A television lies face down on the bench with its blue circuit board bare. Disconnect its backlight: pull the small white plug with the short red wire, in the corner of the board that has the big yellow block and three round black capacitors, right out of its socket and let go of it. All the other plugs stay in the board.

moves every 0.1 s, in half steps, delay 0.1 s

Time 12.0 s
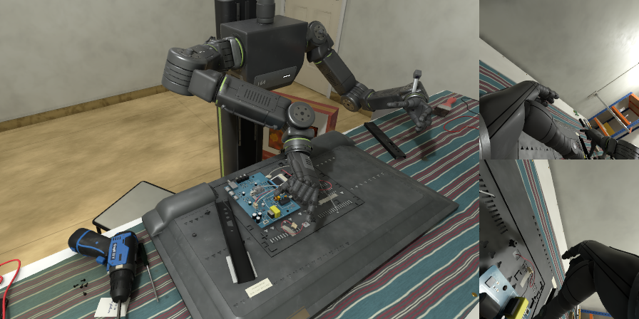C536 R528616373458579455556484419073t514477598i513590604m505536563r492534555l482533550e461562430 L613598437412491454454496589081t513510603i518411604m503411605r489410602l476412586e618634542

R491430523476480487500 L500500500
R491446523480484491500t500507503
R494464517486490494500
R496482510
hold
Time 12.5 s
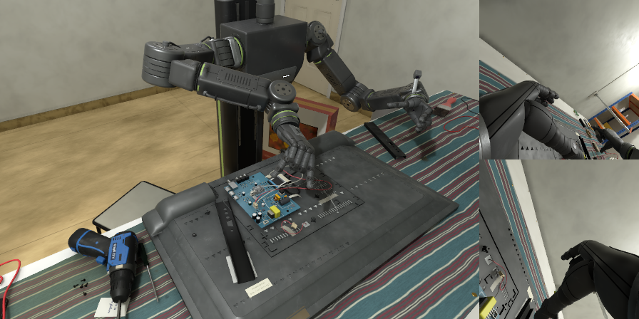C536 R527604377471574439564468430061t513489603i513589604m505536563r492534555l482533550e452560433 L613598437412491454454496589081t513510603i518411604m503411605r489410602l476412586e618634542

hold
hold
hold
R500498503
hold
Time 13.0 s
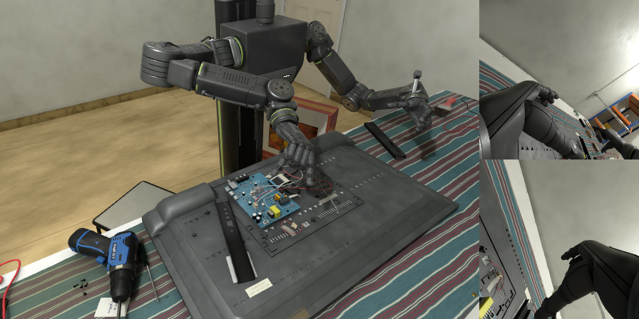C536 R527603377471574439564467430061t513489603i513589604m505536563r492534555l482533550e452560433 L613598437412491454454495589081t513510603i518411604m503411605r489410602l476412586e618634542

hold
hold
hold
hold
hold
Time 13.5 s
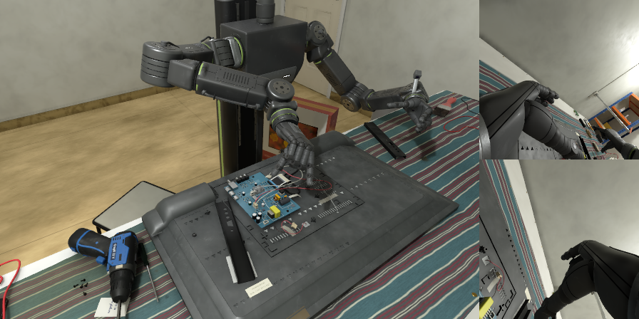C536 R527603377471574439564467430061t513489603i513589604m505536563r492534555l482533550e452560433 L613598437412491454454495589081t513510603i518411604m503411605r489410602l476412586e618634542

done
